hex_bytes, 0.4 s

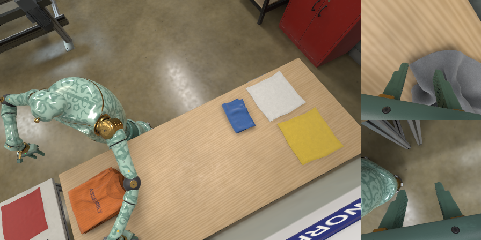R -1110 1322 276, 6 98 -17, -94 -1 -35, 46. L -395 1327 -239, 21 96 -17, -42 -6 -90, 42. Base. Camera 2189, -9 93 36, 100 9 0

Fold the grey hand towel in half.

80080080080080080095F7F27EB8568008008009F6800800800
